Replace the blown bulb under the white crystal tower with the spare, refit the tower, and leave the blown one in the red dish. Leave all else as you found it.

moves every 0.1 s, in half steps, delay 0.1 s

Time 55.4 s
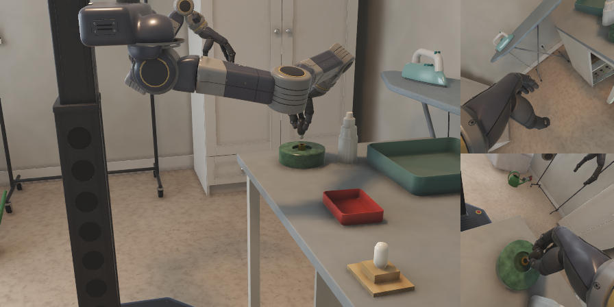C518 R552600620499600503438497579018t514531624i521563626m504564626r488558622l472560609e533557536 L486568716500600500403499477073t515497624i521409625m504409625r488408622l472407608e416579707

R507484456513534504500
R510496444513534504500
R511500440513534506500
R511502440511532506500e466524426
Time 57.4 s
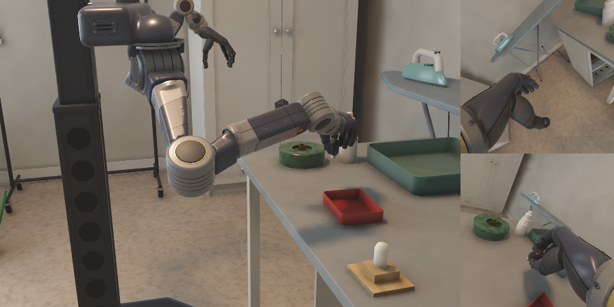C518 R565599560514588545557455569018t515531624i521564625m504564626r488558622l472560609e482583480 L486568716499600500403499477073t515497624i521409625m504409625r488408622l472407608e416579707

R509504442511532506500e451514495
R510504444511534506500e453512497
R510504444511534504500e455512499
R508508446513532504500e458512502
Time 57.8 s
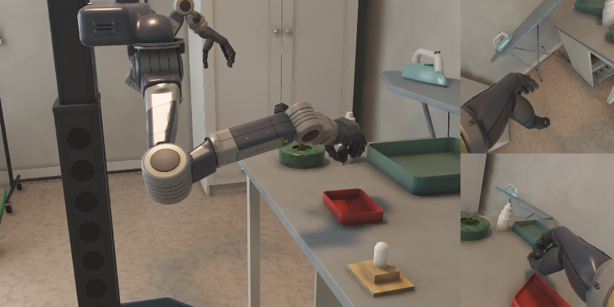C518 R568599548522585548574453548018t515531624i521564625m504564626r488558622l472560609e471586479 L486568716499600500403499477073t515497624i521409625m504409625r488408622l472407608e416579707

R509514450513532504500e460514504
R507524454511534504500e463516508
R506530459511534504500e463518512
R505530465511530504500
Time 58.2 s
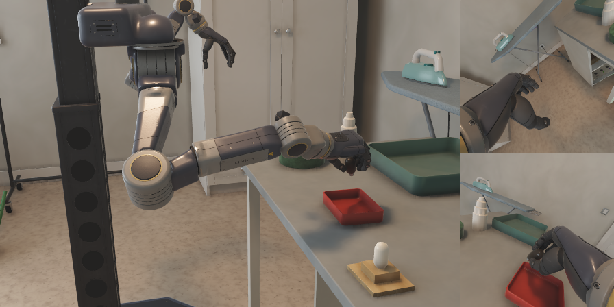C518 R571604537532581549585453523018t515531624i521564625m504564625r488558622l472560609e462590480 L486568716499600500403499477073t515497624i521409625m504409625r488408622l472407608e416579708

R504532471509528505500
R501528480507522503500
R500516488504512501500
R499508494
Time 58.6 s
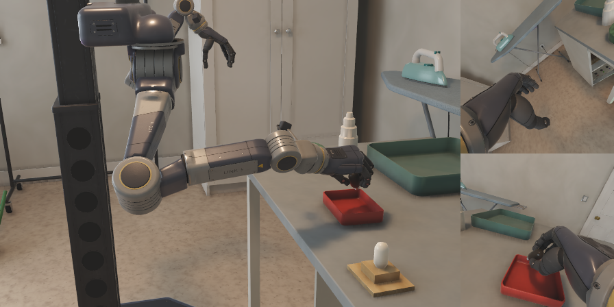C518 R572610532539579548589454504018t515531624i521564625m504564625r488558622l472560609e456594483 L486568716499600500403499477073t515497624i521409625m504409625r488408622l472407608e416579708

R497502496500502500500
R498500498t500511497m500495498
hold
hold
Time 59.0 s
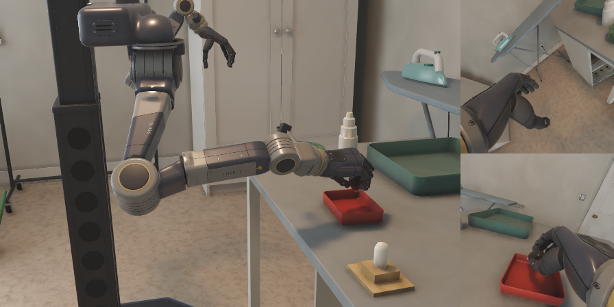C518 R572610531539579548589454503018t515531624i521564625m504564625r488558622l472560609e455595484 L486568716499600500403499477073t515497624i521409625m504409625r488408622l472407608e416579708

hold
hold
R498498500
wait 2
R500512502
R502526502500500502500
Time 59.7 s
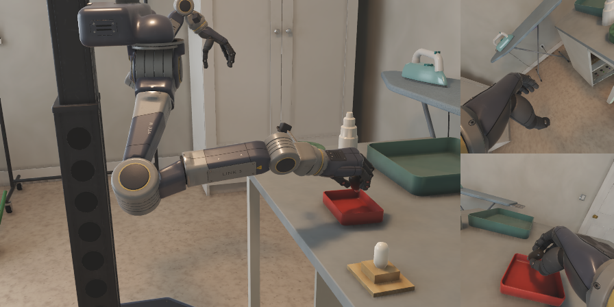C518 R572611531539579548589454503018t515531624i521564625m504564625r488558622l472560609e455595484 L486568716499600500403499477073t515497624i521409625m504409625r488408622l472407608e416579708

R502532502
R500530500
R498522500e497504505
R498512498t500508498i500495499m500497499e498500500
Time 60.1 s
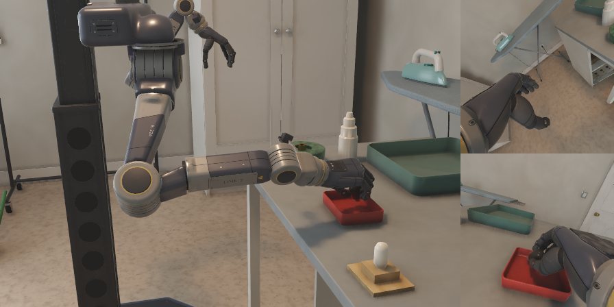C518 R573617532538579548589455503018t514531624i521564625m504564625r488558622l472560609e455597486 L487568716499600500403499477073t515497624i521409625m504409625r488408622l472407608e416579708

Rt500503500i500498500m500499500e498500500
Rt500499500i500501500m500501500r500501500l500501500
R498500500t500498500i500502500m500502500r500503500l500503500
Rt500497500i500504500m500503500r500504500l500504500
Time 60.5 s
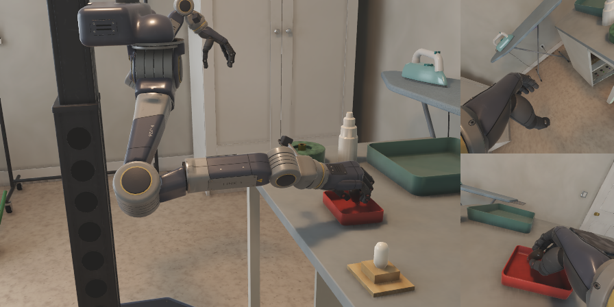C518 R572619531539579548589455503020t514530625i521564626m504565626r488558622l472560609e455597486 L486568716499600500403499477073t515497624i521409625m504409625r488408622l472407608e416579707

Rt500496500i500505500m500504500r500505500l500505500
Rt501494500i500505500m500505500r500510500l500509500
Rr500510500l500509500
Rl500507500
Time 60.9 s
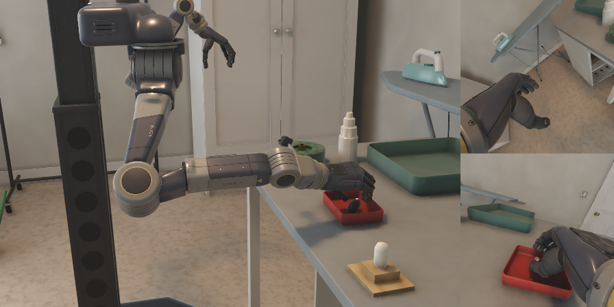C518 R572619532539579548589455503030t515525625i521570626m504570626r488566622l472568609e455597487 L486568716499600500403499477073t515497624i521409625m504409625r488408622l472407608e416579707

Rt500499500
hold
hold
hold
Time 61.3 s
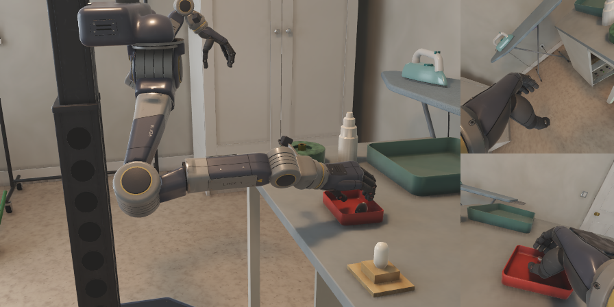C518 R572619532539579548589455503033t515523624i521571626m503571626r488572622l472573609e455597487 L486568716499600500403499477073t515497624i521409625m504409625r488408622l472407608e416579707

hold
hold
R500480498
R499456496498500502500i500501500l500501500
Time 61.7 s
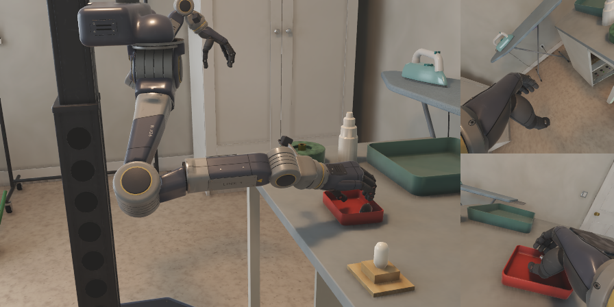C518 R572618532538579548589455503033t515523624i521571626m503571626r488572622l472573609e455597486 L486568716499600500403499477073t515497624i521409625m504409625r488408622l472407608e416579707

R498432486491498505500
R498420472485498510500t500499500r500501500e529438449
R497436444482498513500l500501500e522426448
R495462418482498515500i500501500m501501500l500501500e510432458
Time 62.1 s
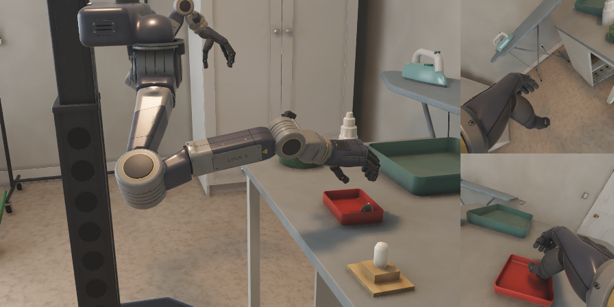C518 R572604527533585541592460507034t515522624i521572626m503571626r488572622l472574609e458589479 L486568716499600500403499477073t515497624i521409625m504409625r488408622l472407608e416579708

R495482404482498515500t500499500e502448471
R495494400482498513500t500499500m500501500r500501500l500501500e501458480
R494498398482498513500e501460482
R494498398482498513500t500499500i500501500m500501500l500501500e505460483
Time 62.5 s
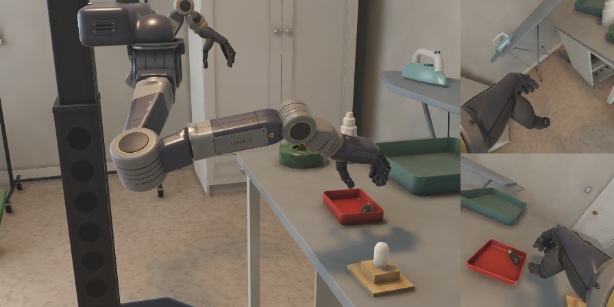C518 R571601505523593529595472513036t515521624i521572626m504572626r488573622l472575609e460577472 L486568716499600500403499477073t515497624i521409625m504409625r488408622l472407608e416579707

R495498400482498513500
R495498400482498513500t500499500m500501500r500501500l500501500
R495498400482498513500
R495500400482498513500t500499500i500501500m500501500l500501500e525464490
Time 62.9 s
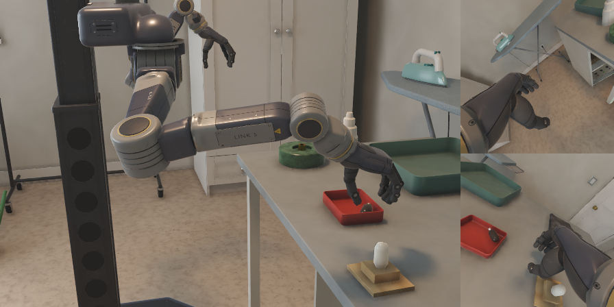C518 R570601482513598517597484518038t515521624i521573626m504573626r488574622l472576609e462569469 L487568716499600500403499477073t515497624i521409625m504409625r488408622l472407608e416579708

R495508404482498513500e525466492
R494516410484498513500e526474496
R496520432487498510500
R497520454489500508500r500501500
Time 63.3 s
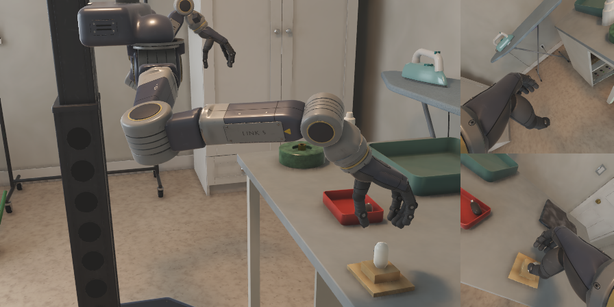C518 R569604461503600505598496521039t515520624i521574626m504574626r488574622l472576609e467563468 L487568716499600500403499477073t515497624i521409625m504409625r488408622l472407608e416579707

R498514472493500505500
R498506486496500503500
R497502494
hold
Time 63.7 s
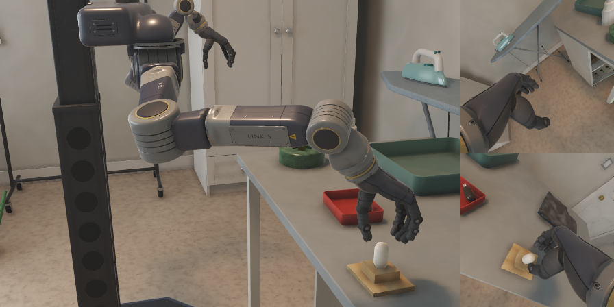C518 R569606456500600501598500521039t515520624i521574626m504574626r488575622l472576609e470562468 L487568716499600500403499477073t515497624i521409625m504409625r488408622l472407608e416579707

hold
hold
R498516500498500498500t501503499i499497499m500498499r500497500l500498500
R498532500t501508499i499495499m500497499r500495500l500496500
R498540500t500501500i500498500m500499500
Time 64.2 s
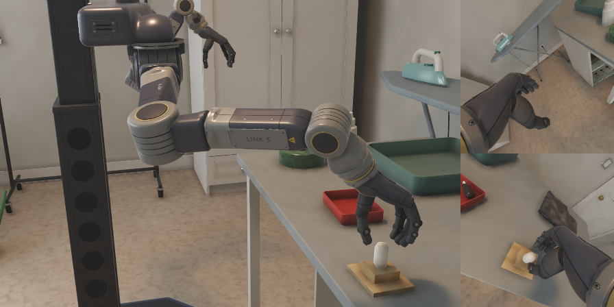C518 R569609456500600500598500521036t515521624i521573625m504573625r488574622l472575609e470563468 L486568716499600500403499477073t515497624i521409625m504409625r488408622l472407608e416579707

R498538500t500505500i500497500m500499500r500497500l500497500
R498526500t500500501m500497500e500508502
R498514500t500503500m500499500
Rt501509498i500495499m500497499
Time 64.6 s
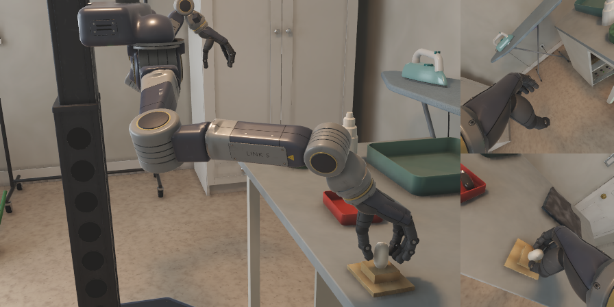C518 R569616456500600500598500521029t515525624i521569625m504571625r488570622l472572609e470567469 L487568716499600500403499477073t515497624i521409625m504409625r488408622l472407608e416579707

Rt500499500i500499500m500499500
Rt500502500i500498500m500496500r500495500l500496500
Rt499496501i500502501r500494500l500495500
Rm500496500r500494500l501494500
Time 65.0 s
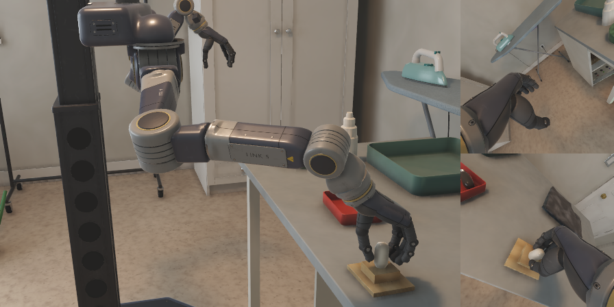C518 R569617456500600500598500521025t515528624i521567625m504568625r488567622l472570610e470567469 L487568716499600500403499477073t515497624i521409625m504409625r488408622l472407608e416579707

Rm500496500r500496500l501495500
Rm500496500
Rt500502499i500497499m500501500
Rt501510498i500494499m500500499
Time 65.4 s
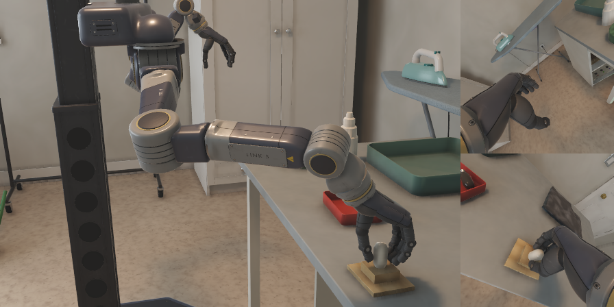C518 R569617456500600500598500521025t515526624i521569626m504563625r488562622l473564609e470567469 L487568716499600500403499477073t515497624i521409625m504409625r488408622l472407608e416579707

Rt501516496i500491498m500498499
Rt501516496i500492498m500496499r500499500l500499500
Ri500491498m500495499r500498500
Rl500498500
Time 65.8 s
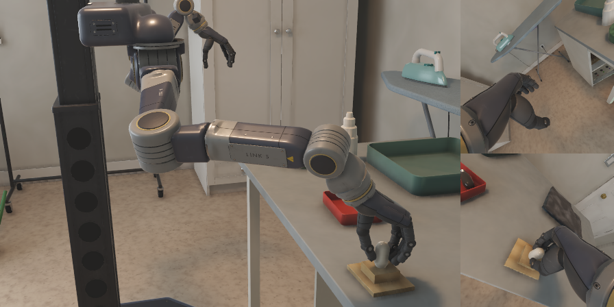C518 R569617456500600500598500521018t515532623i521566625m504565625r488562622l473564609e470567469 L487568716499600500403499477073t515497624i521409625m504409625r488408622l472407608e416579707

Ri499490497m500494498
R498500500t501513496r500499500
R498498500t501514496i499490497l500499500
R498484500
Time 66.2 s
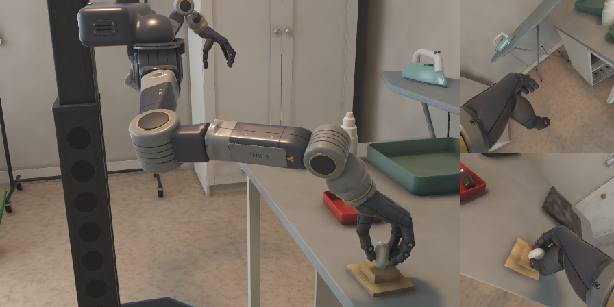C518 R569617456500600500598500521017t515532624i521565625m504564625r488560622l473562609e470567469 L487568716499600500403499477073t515497624i521409625m504409625r488408622l472407608e416579707

R498468500500498500500
R498452500500492500500
R498440502500484500500
R496430515500474500500e515464494
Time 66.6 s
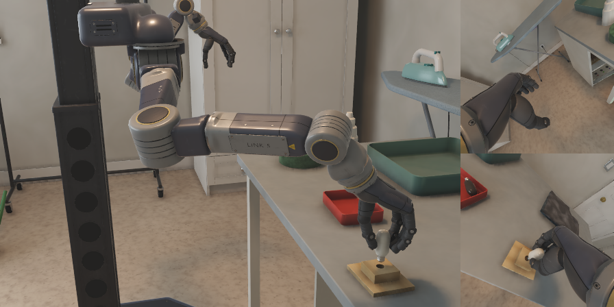C518 R569611456501600500597500524018t515532624i521565625m504564625r488560622l473561609e470564469 L487568716499600500403499477073t515497624i521409625m504409625r488408622l472407608e416579707

R495430533500468500500e515462494
R493454562500466500500e508480497
R489480589500466500500
R487494601500464502500
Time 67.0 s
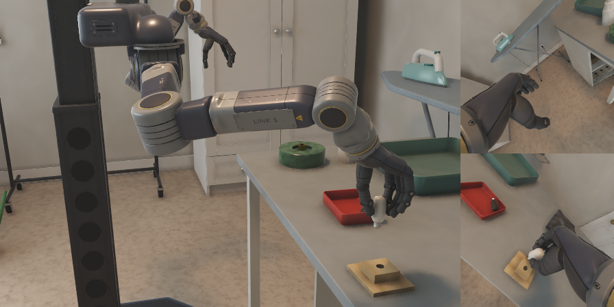C518 R568598466501600500588500548017t515532624i521565625m504564625r488560622l473561609e472558468 L486568716499600500403499477073t515497624i521409625m504409625r488408622l472407608e416579708

R488498603502464502500e507508503
R490498605502466500500e509504503
R488498605500466500500e513508504
R488500605500466500500e519506505
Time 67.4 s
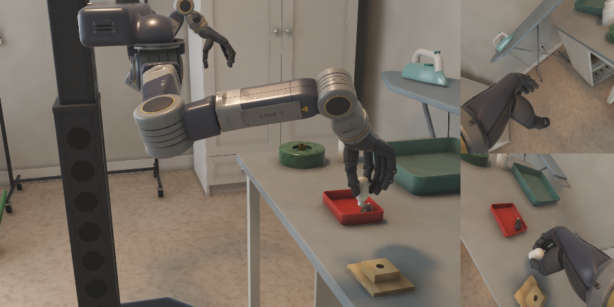C518 R565597489500600500572500569017t515532624i521565625m504564625r488560622l473561609e473560468 L487568716499600500403499477073t515497624i521409625m504409625r488408622l472407608e416579708

R488500605502466500500
R488498603502466500500
R488498603500466500500e538502510
R488498603500466500500e545498513
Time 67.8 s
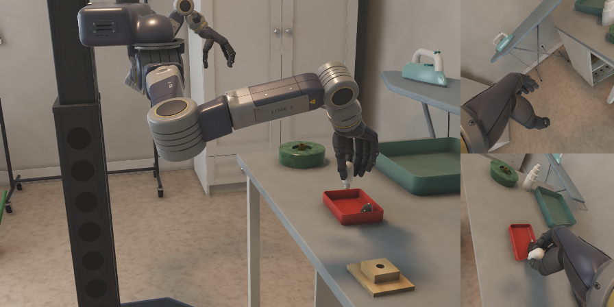C518 R563597512500600500552500586017t515532624i521565625m504564625r488560622l473561609e478562470 L487568716499600500403499477073t515497624i521409625m504409625r488408622l472407608e416579707

R488498605502466500500e549500517
R488500605502466500500e554504522
R489500603500466500500e559500525
R489498603500466500500e563498531
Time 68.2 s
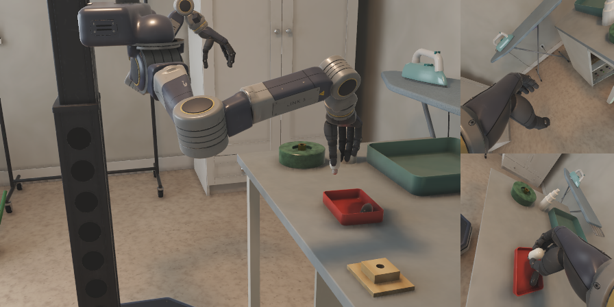C518 R561597535500600500528500596017t515532624i521565625m504564625r488560622l473561609e488561473 L487568716499600500403499477073t515497624i521409625m504409625r488408622l472407608e416579707

R488498603500466500500e567500538
R488498603502466500500e567494542
R488500603502466500500
R488500603500466500500
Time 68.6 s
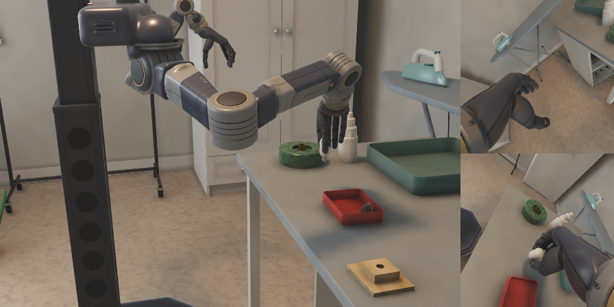C518 R558597558500600500501500600017t515532624i521565625m504564625r488560622l473561609e503560481 L487568716499600500403499477073t515497624i521409625m504409625r488408622l472407608e416579708

R488498603500466500500e569496566
R490498603502466500500e566490571
R490498603502466500500e563490579
R488498603500466500500e558492586
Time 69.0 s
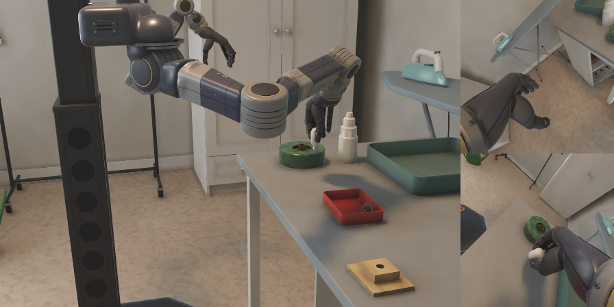C518 R556597581500600500475500597017t515532624i521565625m504564625r488560622l473561609e518559495 L487568716499600500403499477073t515497624i521409625m504409625r488408622l472407608e416579707

R488498603500466500500e551496593
R487500601502466500500e546492600
R489500601502468500500e538488605
R490506591500468498500
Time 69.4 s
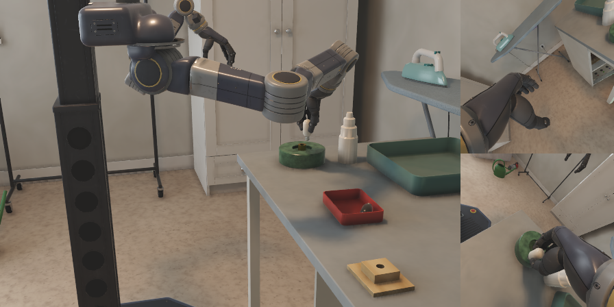C518 R554597604499600500451500587017t515532624i521565625m504564625r488560622l473561609e529557516 L486568716499600500403499477073t515497624i521409625m504409625r488408622l472407608e416579707

R489512576502470498500
R492522552502476500500
R496530527500484500500
R498524510500490498500
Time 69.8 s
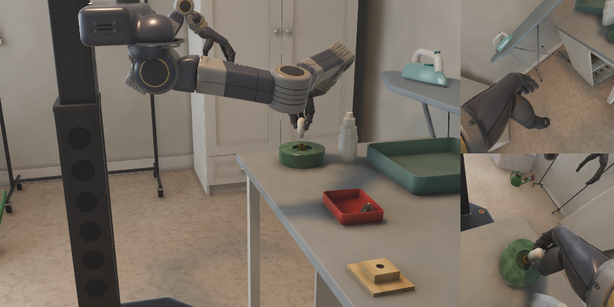C518 R552601620499600500434500575017t515532624i521565625m504564625r488560622l473561609e533557536 L486568716500600500403499477073t515497624i521409625m504409625r488408622l472407608e416579707

R499514504502494498500
R498506500
R498502498
R497500496500500500500
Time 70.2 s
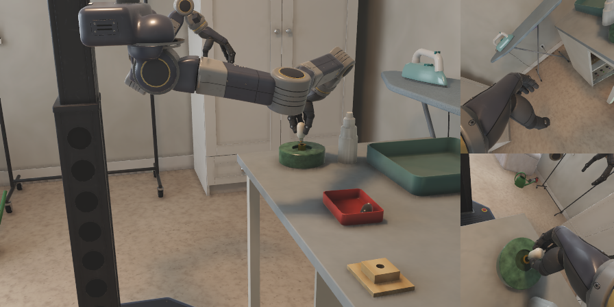C518 R552604621500600500431500572017t515532624i521565625m504564625r488560622l473561609e533559539 L486568716499600500403499477073t515497624i521409625m504409625r488408622l472407608e416579707

hold
hold
R501504496
R503508493
R501512494
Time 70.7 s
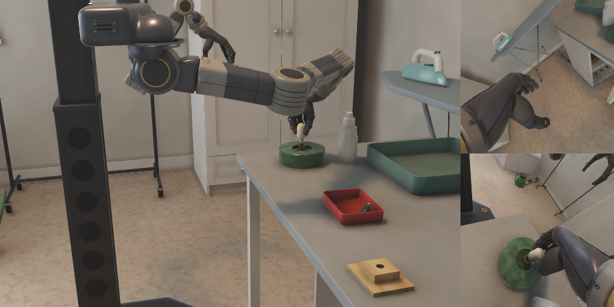C518 R552605620500600500431500572017t515532624i521565625m504564625r488560622l473561609e533559539 L486568716500600500403499477073t515497624i521409625m504409625r488408622l472407608e416579707

R499512496
R496510499
R494506501e500498502
R496504501e500496502
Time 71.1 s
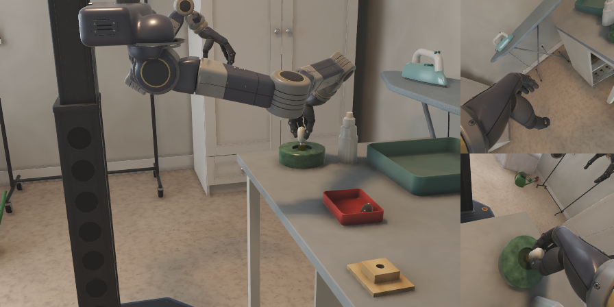C518 R552608620500600500431500573017t515531624i521564625m504563625r488560622l473561609e533561539 L486568716499600500403499477073t515497624i521409625m504409625r488408622l472407608e416579707

hold
hold
R494500499500508502500
R492500501500522502500
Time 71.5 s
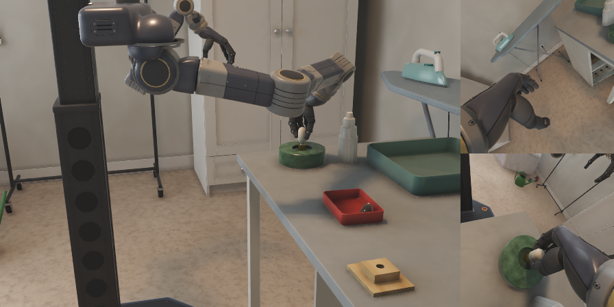C518 R552608620500600500432500573017t515531624i521563625m504563625r488560622l473561609e533560539 L486568716500600500403499477073t515497624i521409625m504409625r488408622l472407608e416579707

R494502501500556500500
R494502501500588500500t502516495i499494498m501496499e490502421
R494500501500596500500
R494500501500590500500
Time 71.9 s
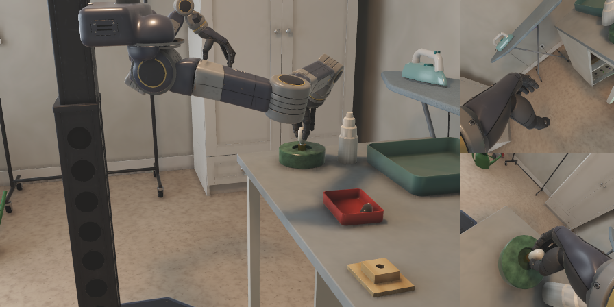C518 R552608621500600499465501594017t514530624i521563625m504563624r488560622l473561609e532561528 L486568716500600500403499477073t515497624i521409625m504409625r488408622l472407608e416579707

R494500501502584500500
R494500501502578500500
R494502501502576500500e502480498
R494502501500576500500
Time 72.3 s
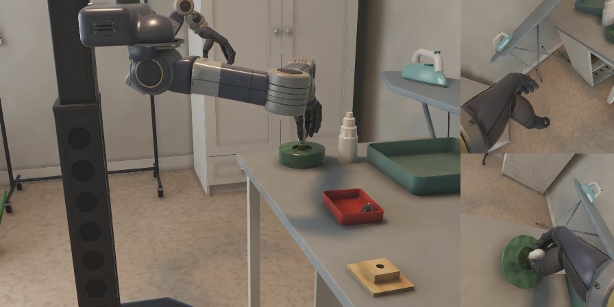C518 R552608621500600499535501594018t514531624i520564625m504564625r488560622l473561609e531555519 L486568716499600500403499477073t515497624i521409625m504409625r488408622l472407608e416579708

R494502501500578502500
R496502503500582500500e513492545
R496502503500590500500
R498500500500602500500e512504591
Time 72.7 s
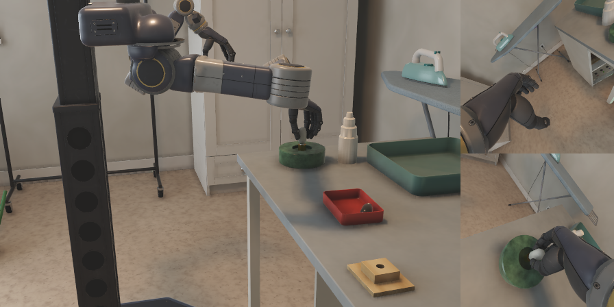C518 R552608621500600500582500558018t514531624i520564625m504564625r488560622l473561609e532553525 L486568716499600500403499477073t515497624i521409625m504409625r488408622l472407608e416579707

R498500500500608500500
R498500500498610498500e499510613
R498500500498610498500
R498500498498610500500e484504606
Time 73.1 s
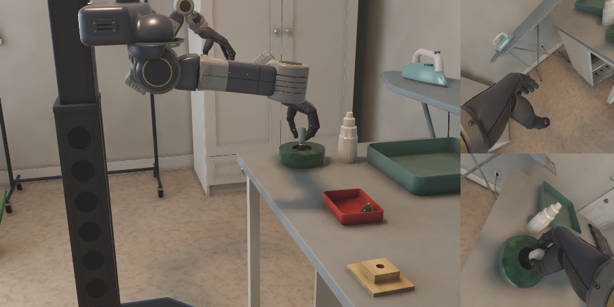C518 R552608621500600500598500481018t514531624i520564625m504564625r488560622l473561609e534555545 L486568716499600500403499477073t515497624i521409625m504409625r488408622l472407608e416579707

R497502496500610500500t503515496i500491498m500494498e482470596
R497502496498606500500t502512496i500492498e478452592
R497500496498574500500t500505498i500497499m500498499e481464562
R498498498500532500500t499499500i499500500m500501500
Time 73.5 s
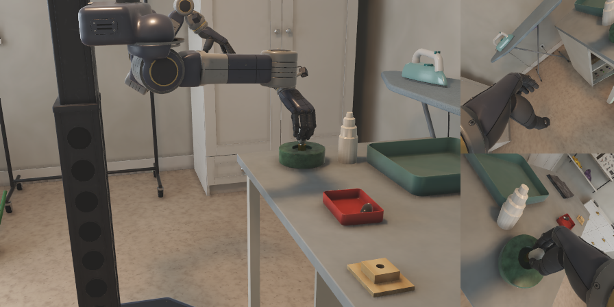C518 R553608621500600499556500417018t516532624i521565625m504564625r488560622l473561609e530550566 L486568716499600500403499477073t515497624i521409625m504409625r488408622l472407608e416579707

R497498496502508500500t499498500i499502500m500502500r500502500l500502500e499492506
Rt499497500i500503500m500503500r500504500l500504500e499492504
Ri500502500
R498498498500500500500
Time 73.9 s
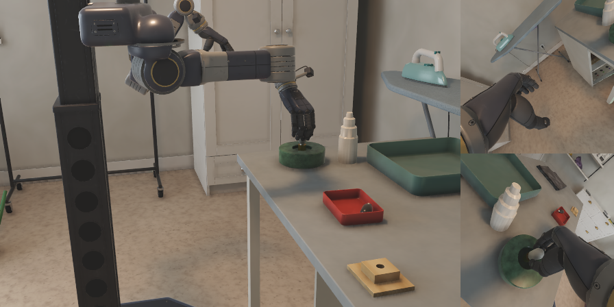C518 R553608621500600500550500413023t515529624i520568625m504566625r488562622l473564609e529547569 L487568716499600500403499477073t515497624i521409625m504409625r488408622l472407608e416579708

R498502498500498500500t500498500i500499500m500501500r500505500l500505500
R500498500500464500500i500499500m500501500r500506500l500506500e509474480
R500498500500420500500e517456453
R497500496500398500500
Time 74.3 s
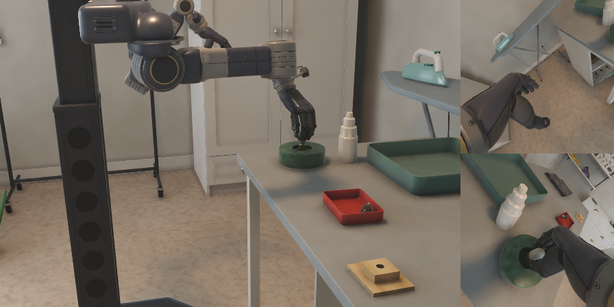C518 R553608622500600500566500425026t515527624i520568625m504568625r488568622l473569610e530545567 L487568716499600500403499477073t515497624i521409625m504409625r488408622l472407608e416579707

R497500494500392500500
R497498496502392500500
R496498499502392502500e509484398
R496498499500392502500t500499501i500501500
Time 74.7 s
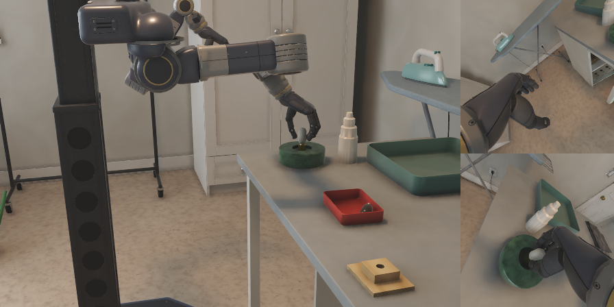C518 R552609621500600500600500497026t515527624i520567625m504568625r488569622l473571609e534539549 L486568716500600500403499477073t515497624i521409625m504409625r488408622l472407608e416579707

R497498496502392500500e494494398
R497498496502404500500
R499498496502420502500e489494443
R500500498502428502500
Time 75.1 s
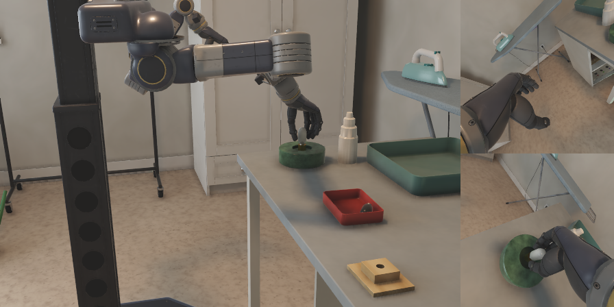C518 R551609621500600499574501567028t515526625i520568625m504569625r488569622l473571609e533537528 L486568716499600500403499477073t515497624i521409625m504409625r488408622l472407608e416578707

R502498498502432500500
R502496498502434500500
R501498496502436502500
R501498496500434500500
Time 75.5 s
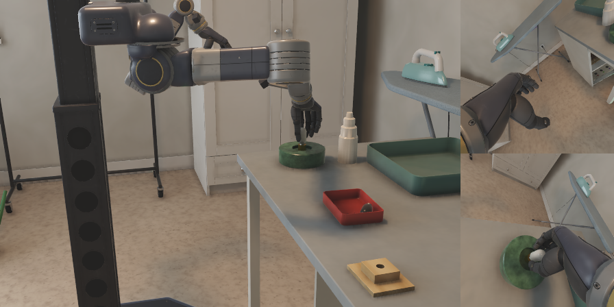C518 R551608621500600499532501595028t515526625i520568625m504568625r488569622l473571609e532540521 L486568716500600500403499477073t515497624i521409625m504409625r488408622l472407608e416579707

R500498498500426500500e498592514
R498498500502420500500t500502500i501499500m500499500r500497500l500498500e496608537
R499502496500410500500t500504499
R499502494500400500500t501509498i500496500m500498500r500494500l500495500
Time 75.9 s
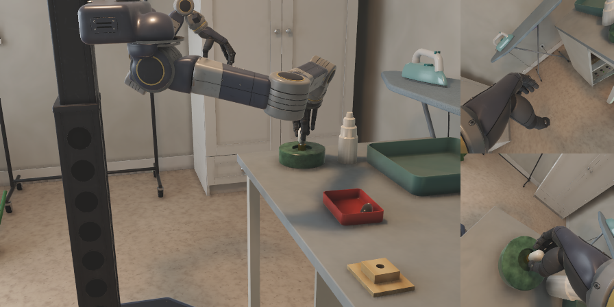C518 R552608621500600500475500597027t515526625i521568625m504568625r488568622l473570609e531558524 L486568716499600500403499477073t515497624i521409625m504409625r488408622l472407608e416579707

R497498496500418500500t501514496i500494498m500497499
R498498500500452500500t501516496i499492498m500496499
R498498500500486498500t500515496
R498496502500510498500r500499500l500498500
